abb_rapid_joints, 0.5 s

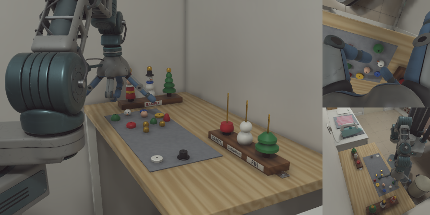R joints 61 -81 40 76 0 64 0, 581 15 62, 0 0 -100, 94 34 0, 31, tips 0 -25 127, 124 0 138, 0 25 127, -124 0 138. Torso joints 509. Camera -289 -586 370, 85 43 -30, 44 -90 -2
MoveAbsJ [60.7,-80.8,39.9,76.3,0.4,63.9,-0.3], vmax, fine, tool0;
g_MoveTo 31.4;
Set_thumb [0.0,-25.1,127.1];
Set_index [123.8,0.0,138.3];
Set_middle [0.0,25.2,127.4];
Set_ring [-124.1,0.0,138.0];
Set_torso [508.7];

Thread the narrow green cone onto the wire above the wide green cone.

MoveAbsJ [59.9,-80.9,41.5,76.5,0.4,62.1,0.0], vmax, fine, tool0;
g_MoveTo 31.7;
Set_thumb [0.0,-25.3,127.3];
Set_index [123.9,0.0,138.0];
Set_middle [0.0,25.5,127.6];
Set_ring [-124.4,0.0,138.5];
